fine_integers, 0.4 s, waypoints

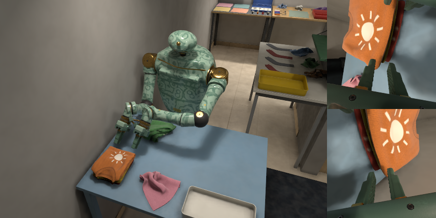R 613 -153 82, 70 -4 -72, 71 12 69, 24. L 595 -40 82, 70 -7 -71, -71 -13 -69, 24. Base. Camera 1337 608 1072, -68 -42 -60, -51 86 -2
61323,-15289,8156,16457,18346,6253,2377,59547,-3951,8247,-18884,17095,-8419,2427,0,0,0

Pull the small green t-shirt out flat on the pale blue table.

60060,-14846,23341,16755,18897,5586,2377,57994,-2180,23428,-19454,17408,-8106,2427,2,-16,-1
